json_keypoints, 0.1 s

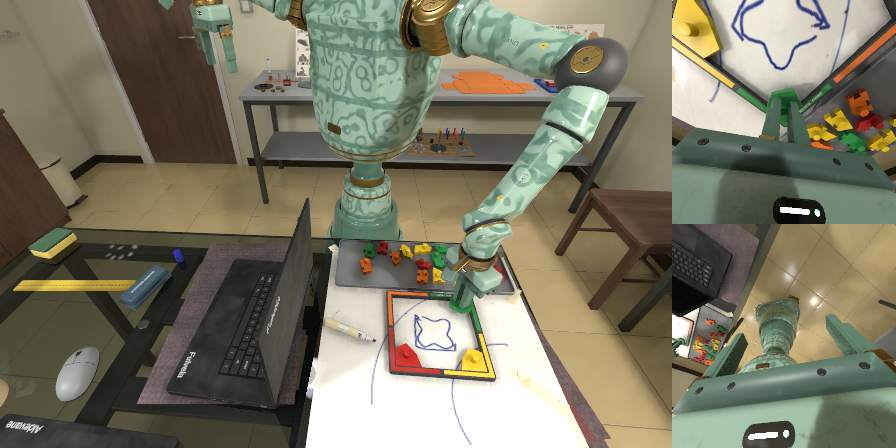R 386 -144 1207, 0 0 -100, 0 -100 0, 110. L 227 531 793, 0 1 -100, -29 -96 -1, 11. Base. Camera 734 708 1390, -49 -60 -63, -76 65 -3
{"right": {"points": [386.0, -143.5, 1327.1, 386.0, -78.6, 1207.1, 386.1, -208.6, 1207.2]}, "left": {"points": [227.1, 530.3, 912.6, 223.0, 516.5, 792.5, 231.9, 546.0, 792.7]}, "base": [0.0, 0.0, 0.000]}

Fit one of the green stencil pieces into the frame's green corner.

{"right": {"points": [386.1, -143.6, 1327.1, 386.1, -78.7, 1207.0, 386.1, -208.7, 1207.1]}, "left": {"points": [227.7, 529.5, 910.2, 224.1, 517.6, 790.1, 232.0, 543.2, 790.3]}, "base": [0.1, -0.1, 0.000]}
